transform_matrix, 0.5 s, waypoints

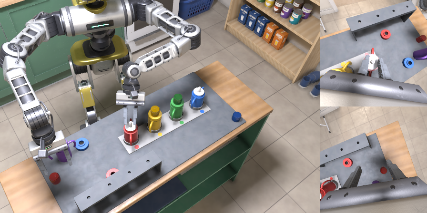R 663 -283 202, 33 6 -94, 15 -99 0, 73. L 520 13 150, 53 -21 -82, -36 -93 0, 25. Base. Camera 1234 -151 1185, -57 23 -79, 33 94 4
right matrix: 0.931 0.150 0.334 0.663 0.140 -0.989 0.055 -0.283 0.338 -0.005 -0.941 0.202; gripper: 0.073
left matrix: 0.766 -0.358 0.535 0.520 -0.292 -0.934 -0.208 0.013 0.574 0.003 -0.819 0.150; gripper: 0.025
base: 0.000 0.000 0.000

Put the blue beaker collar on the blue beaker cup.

left matrix: 0.740 -0.474 0.477 0.513 -0.419 -0.880 -0.224 -0.021 0.526 -0.034 -0.850 0.176
